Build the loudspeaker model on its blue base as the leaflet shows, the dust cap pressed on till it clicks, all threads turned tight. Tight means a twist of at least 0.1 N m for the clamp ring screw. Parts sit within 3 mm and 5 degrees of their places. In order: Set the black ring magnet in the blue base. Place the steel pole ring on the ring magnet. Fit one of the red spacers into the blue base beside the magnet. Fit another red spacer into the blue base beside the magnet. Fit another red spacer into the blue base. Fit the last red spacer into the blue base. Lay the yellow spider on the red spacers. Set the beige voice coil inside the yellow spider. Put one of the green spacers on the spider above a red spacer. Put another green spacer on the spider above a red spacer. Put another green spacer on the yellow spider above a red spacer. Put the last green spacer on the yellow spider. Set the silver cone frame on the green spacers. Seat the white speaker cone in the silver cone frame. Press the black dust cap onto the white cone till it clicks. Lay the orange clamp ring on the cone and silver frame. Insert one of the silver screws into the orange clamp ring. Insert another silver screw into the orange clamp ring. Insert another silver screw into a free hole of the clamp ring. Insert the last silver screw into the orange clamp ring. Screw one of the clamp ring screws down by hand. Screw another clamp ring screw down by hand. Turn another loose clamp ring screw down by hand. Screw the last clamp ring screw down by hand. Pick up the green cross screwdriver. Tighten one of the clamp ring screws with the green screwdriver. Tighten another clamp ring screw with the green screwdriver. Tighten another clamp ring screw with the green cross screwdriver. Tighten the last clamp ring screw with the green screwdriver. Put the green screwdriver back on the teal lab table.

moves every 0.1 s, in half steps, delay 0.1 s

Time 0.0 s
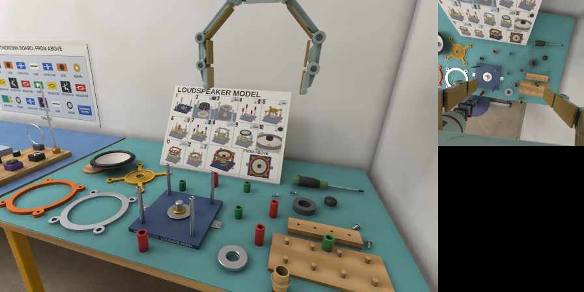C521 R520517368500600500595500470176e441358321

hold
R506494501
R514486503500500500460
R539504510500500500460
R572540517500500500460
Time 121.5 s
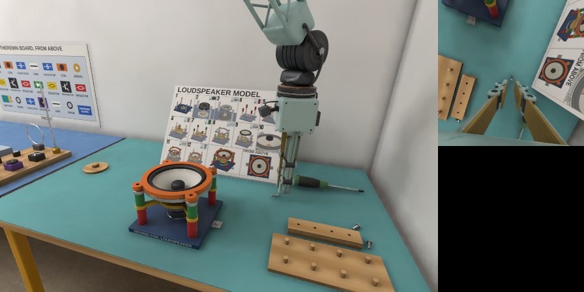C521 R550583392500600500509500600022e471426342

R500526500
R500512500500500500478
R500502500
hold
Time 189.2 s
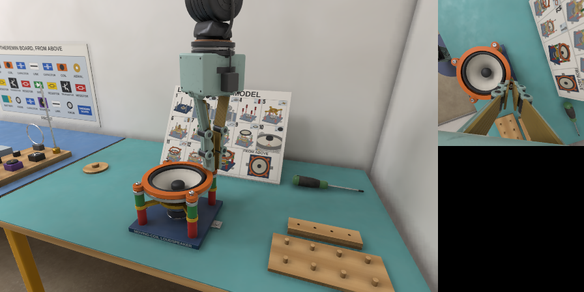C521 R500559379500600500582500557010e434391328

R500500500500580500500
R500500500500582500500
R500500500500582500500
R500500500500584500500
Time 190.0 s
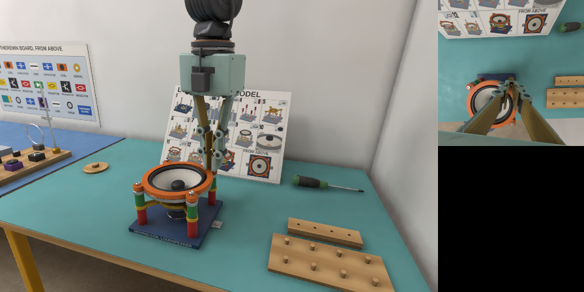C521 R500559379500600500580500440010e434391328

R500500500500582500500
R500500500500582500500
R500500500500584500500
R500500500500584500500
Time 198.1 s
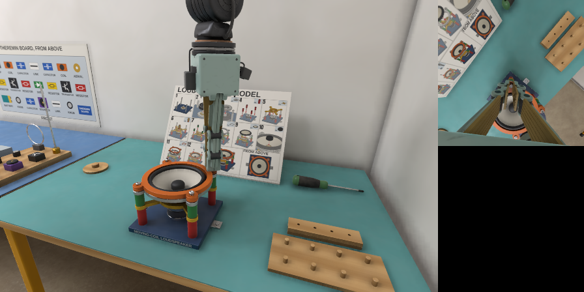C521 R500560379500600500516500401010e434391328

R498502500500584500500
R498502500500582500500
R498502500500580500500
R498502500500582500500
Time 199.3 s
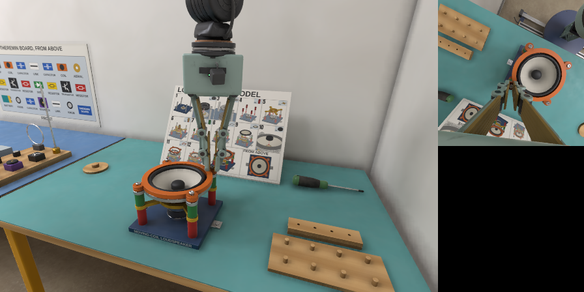C521 R500560378500600500400500507010e434391328

hold
hold
R500502500498500500510
R500502500500500500508
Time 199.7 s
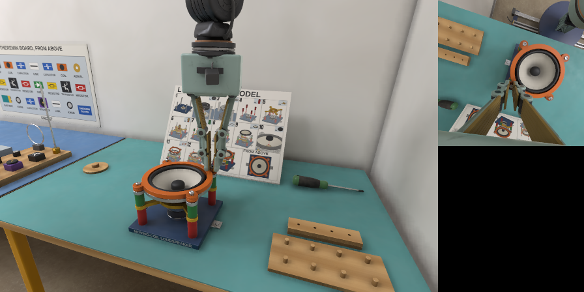C521 R500560378500600500401500515010e434391328

hold
hold
hold
R500502500
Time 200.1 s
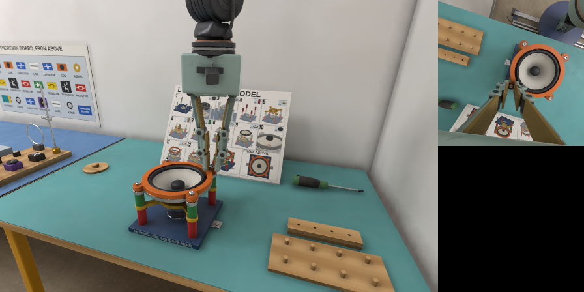C521 R500560378500600500401500515017e434391328

R500502500500492500500
R500500500500466500500
R500500500500436500500
R500500500500422500500
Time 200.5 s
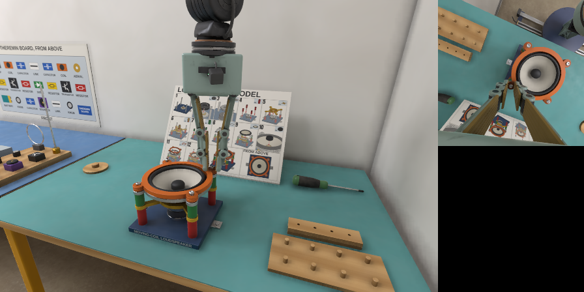C521 R500559378500600500400500491018e434391328

R500500500500418500500
R500500500500418498500
R500500500500420498500
R500500500500420500500
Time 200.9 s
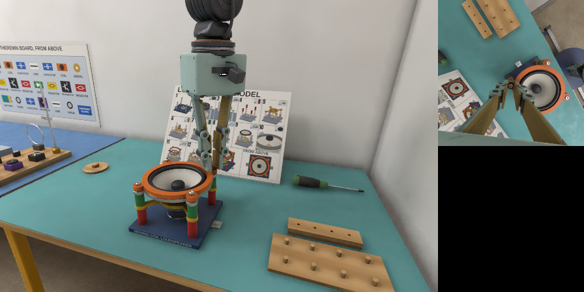C521 R500559378500600500419500441018e434391328

R502500500500420500500
R500500500500422500500
R500500500500422500500
R500500500500420500500
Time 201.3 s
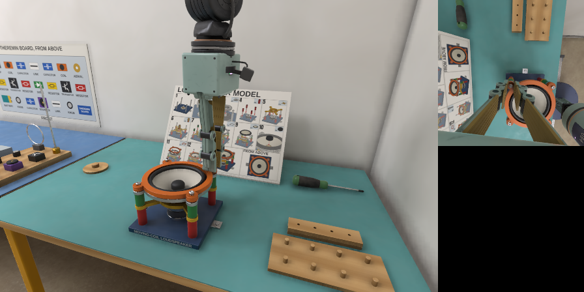C521 R500559378500600500473500404018e434391328

R500500500500416500500
R500500500500416500500
R500500500500418500500
R500500500500418500500
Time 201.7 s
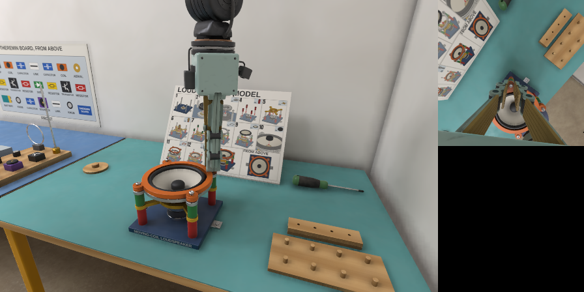C521 R500559378500600500535500406018e434391328

R500500500500416500500
R500502500500416500500
R500502500500416500500
R500500500500416500500
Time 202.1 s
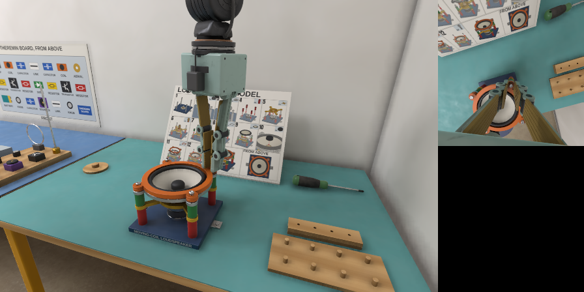C521 R500559378500600500583500445018e434391328

R500500500500416500500
R500500500500416500500
R500500500500418500500
R500502500500418500500
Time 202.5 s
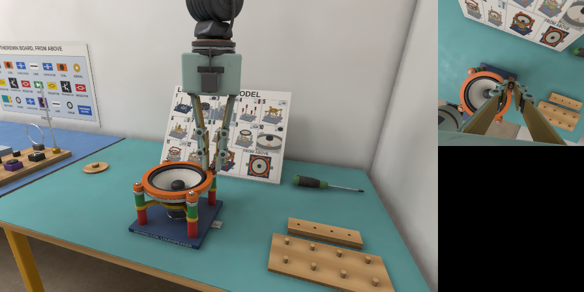C521 R500559378500600500600500497018e434391328

R500504500500418500500
R500504500500420500500
R500502500500422498500
R500502500500420498500
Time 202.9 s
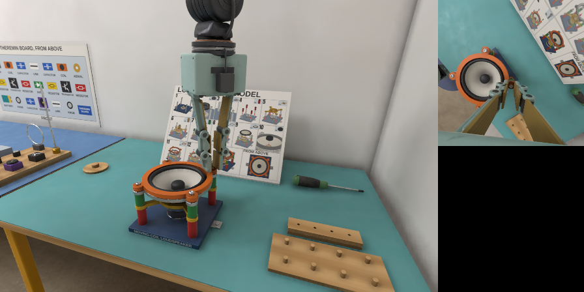C521 R500559378500600500580500560018e434391328

R500502500500420500500
R500504500500420500500
R500504500500420500500
R500502498500428500489
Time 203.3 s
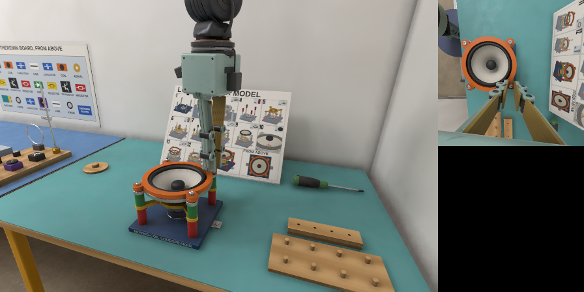C521 R500559379500600500531500595018e434391328

R500502498500458500500
R500502498500486500500
R500502500
R500502500500510500500
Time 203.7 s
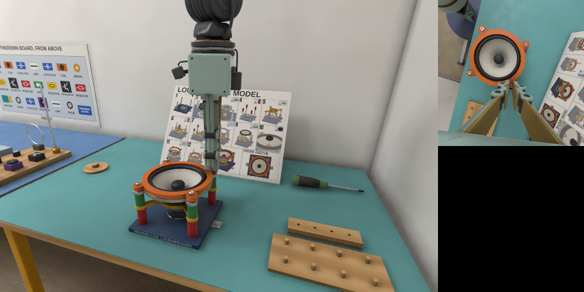C521 R500559378500600500512500599009e434391328

R500502500500538500500
R500502500500566500500
R500502500500580500500
R500502500500584500500
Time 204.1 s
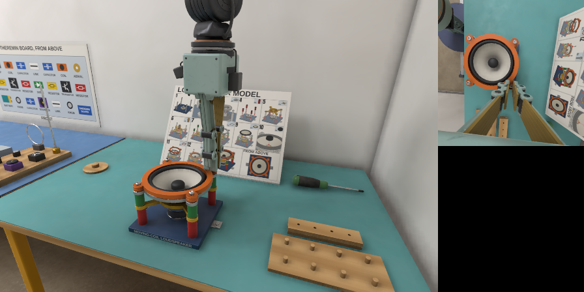C521 R500560379500600500543500590009e434391328

R500502500500584500500
R500502500500582500500
R500502500500582500500
R500502500500582500500
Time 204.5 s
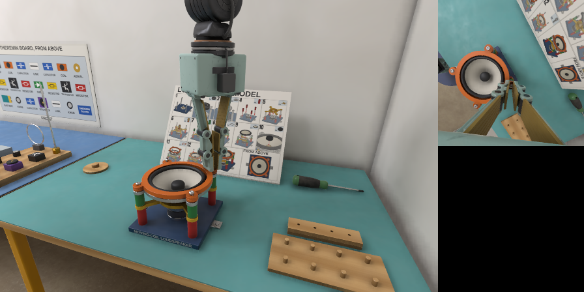C521 R500560379500600500587500550009e434391328

R500502500500582500500
R500502500500584500500
R500502500500586500500
R500502500500586500500
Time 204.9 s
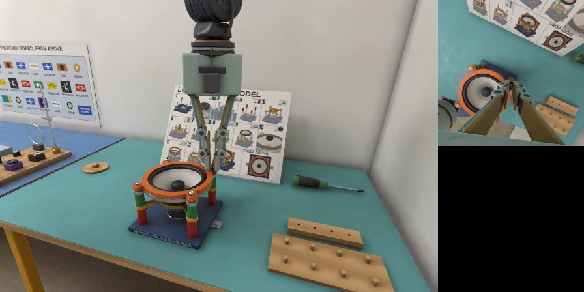C521 R500560379500600500598500482009e434391328

R500502500500586500500
R500502500500586500500
R500502500500584500500
R500502500500586500500
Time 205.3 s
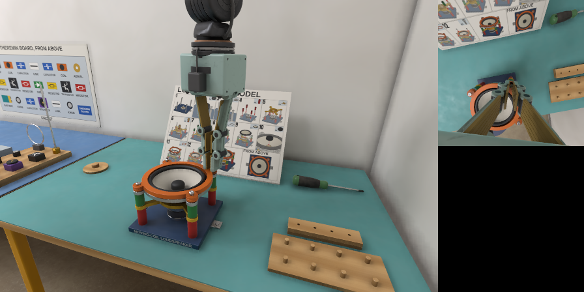C521 R500560379500600500575500434009e434391328

R498502500500586500500
R498502500500586500500
R498502500500586500500
R500502500500586500500
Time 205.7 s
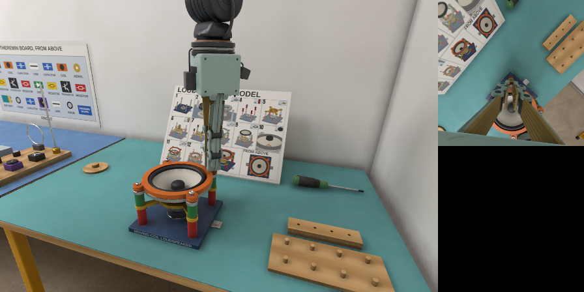C521 R500560379500600500521500402009e434391328

R500502500500584500500
R498502500502582500500
R498502500502582500500
R500502500500582500500
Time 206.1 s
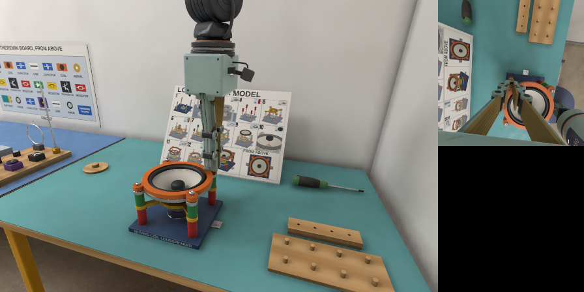C521 R500560378500600500461500408009e434391328

R500502500500582502500
R500502500500580500500
R498502500500582500500
R498502500500582500500
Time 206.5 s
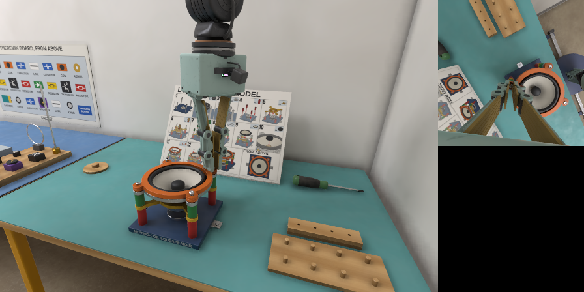C521 R500560378500600500412500453009e434391328

R500502500500580500500
R500502500500582500500
R500502500500572500500
R500502500502540500500
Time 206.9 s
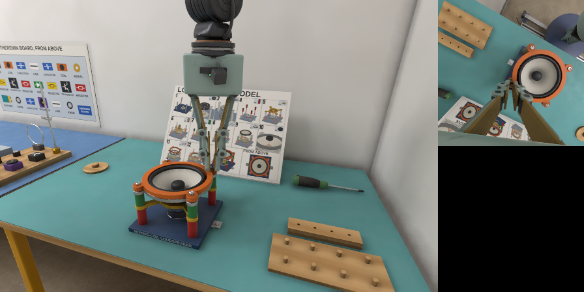C521 R500560378500600500400500503009e434391328

hold
R500502500500502500500
hold
hold
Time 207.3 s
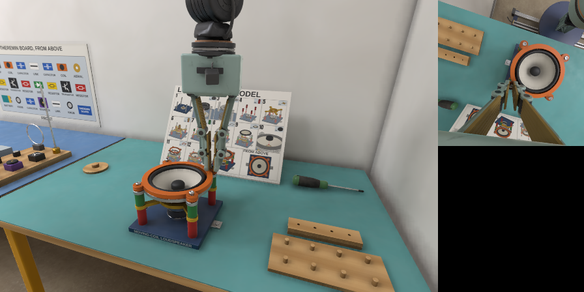C521 R500560378500600500401500515009e434391328

R500502500500498500509
hold
hold
hold
R500502500500490500500
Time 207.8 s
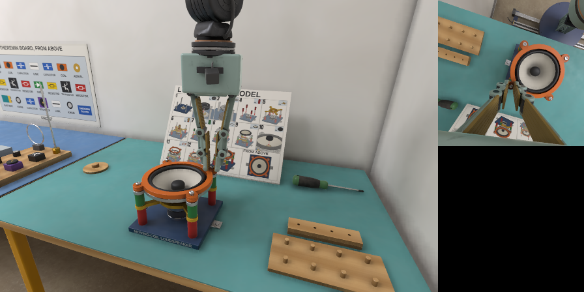C521 R500560378500600500401500514018e434391328

R500500500500460500500
R500500500500434500500
R500500500500422500500
R500500500500420500500
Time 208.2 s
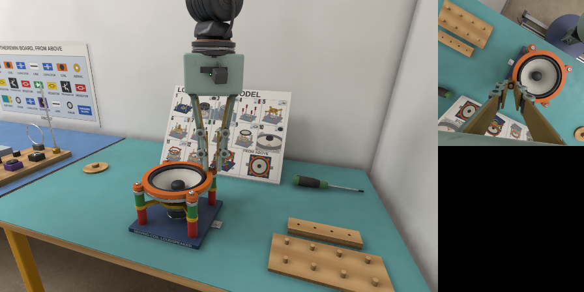C521 R500559378500600500401500488018e434391328

R500500500500420500500
R500500500500420500500
R500500500500418500500
R500500500500416500500
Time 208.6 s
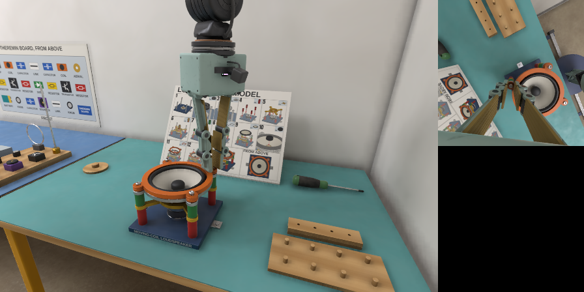C521 R500559378500600500431500428018e434391328

R500500500500416500500
R500500500500418500500
R500500500500418500500
R500500500500416500500
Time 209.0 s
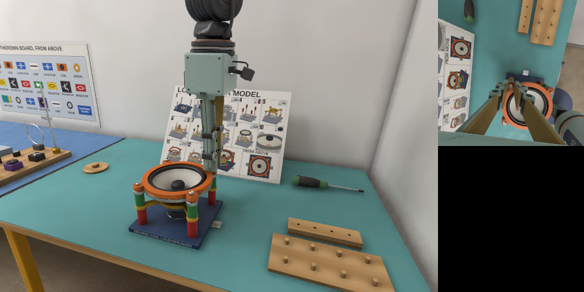C521 R500559378500600500486500401018e434391328

R500500500500416500500
R500500500500418500500
R500500500500416500500
R500500500500416500500
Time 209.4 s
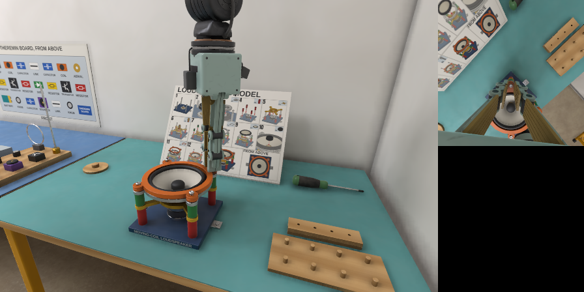C521 R500559378500600500547500412018e434391328

R500500500500418500500
R500500500500418500500
R500500500500416500500
R500500500500416500500
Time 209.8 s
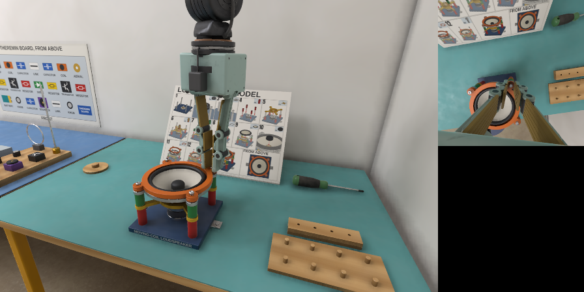C521 R500559379500600500586500449018e434391328

R500500500500416500500
R500502500500418500500
R500502500500418500500
R500504500500416500500
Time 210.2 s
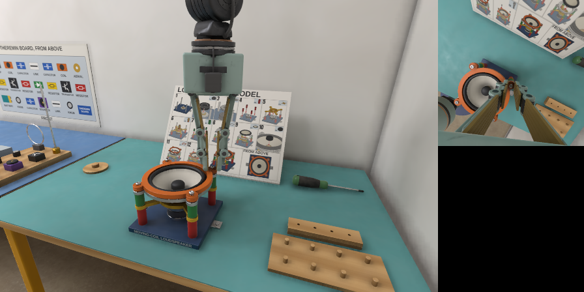C521 R500559379500600500599500510018e434391328

R500504500500416500500
R500504500500416500500
R500504498500418500500
R500502498500420498500
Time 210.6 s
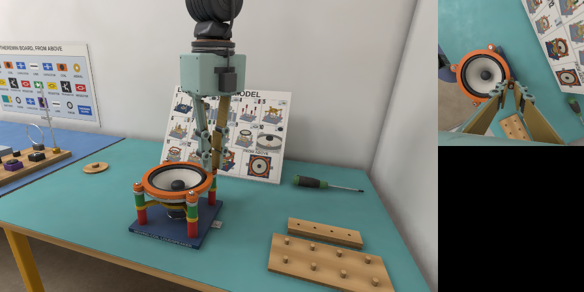C521 R500559379500600500569500573019e434391328

R502502500500420498500
R502502500500420500489
R500504500500444500500
R500504500500478500500
